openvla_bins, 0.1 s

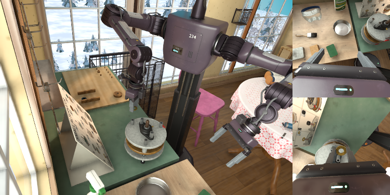R -62 49 1023, -11 81 58, 45 -48 76, 32. L 285 203 775, -63 71 32, -24 -58 78, 110. Base. Camera 836, 11 -81 -57

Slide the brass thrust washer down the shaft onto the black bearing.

141 134 113 130 118 121 0 128 128 128 128 128 128 255 128 128 128
